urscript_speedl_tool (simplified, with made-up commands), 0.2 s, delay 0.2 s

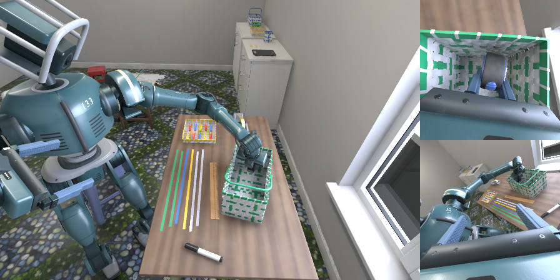R -292 331 326, 46 36 81, 72 38 -57, 110. L 196 686 683, 21 89 39, 89 -1 -45, 32. Camera 770, 1 63 78, 100 -1 0

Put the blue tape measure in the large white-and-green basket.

right: speedl(in_tool([0.000, 0.000, 0.000, 0.00, 0.00, 0.00]), a=5)
right: rq_move(0)
left: speedl(in_tool([-0.030, -0.002, 0.061, 0.00, 0.00, 0.00]), a=5)
left: rq_move(255)
